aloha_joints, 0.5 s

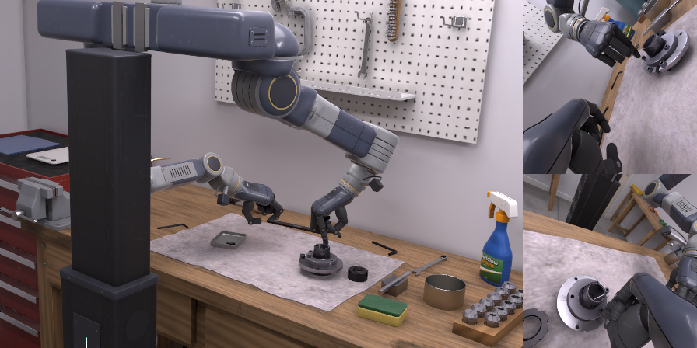R joints 18 64 -88 38 103 -91 -124, 491 -126 73, 0 -1 -100, -78 63 0, 0, tips 21 44 80, 17 48 125, 6 44 74, -10 40 66, -22 39 60. L joints 56 -4 -63 93 29 -43 -62, 495 70 72, 42 1 -91, -61 74 -27, 8, tips 17 -30 106, 18 -64 108, 7 -43 74, -10 -40 66, -21 -39 60. Torso joints 788. Base. Camera -932 -956 677, 78 57 -26, 60 -80 4
[0.983, -0.064, -1.099, 1.619, 0.500, -0.745, -1.084, 0.08, 0.017, -0.030, 0.106, 0.018, -0.064, 0.108, 0.007, -0.043, 0.074, -0.010, -0.040, 0.066, -0.021, -0.039, 0.060, 0.310, 1.110, -1.528, 0.660, 1.795, -1.582, -2.160, 0.00, 0.021, 0.044, 0.080, 0.017, 0.048, 0.125, 0.006, 0.044, 0.074, -0.010, 0.040, 0.066, -0.022, 0.039, 0.060, 0.788, 0.000, 0.000, 0.000]

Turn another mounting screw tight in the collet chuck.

[0.981, -0.056, -1.104, 1.616, 0.499, -0.742, -1.075, 0.09, 0.017, -0.030, 0.106, 0.018, -0.063, 0.108, 0.007, -0.043, 0.074, -0.010, -0.040, 0.066, -0.021, -0.039, 0.060, 0.304, 1.086, -1.523, 0.635, 1.786, -1.561, -2.171, 0.00, 0.021, 0.044, 0.080, 0.017, 0.049, 0.125, 0.006, 0.044, 0.074, -0.010, 0.040, 0.066, -0.022, 0.039, 0.060, 0.787, 0.000, 0.000, 0.000]
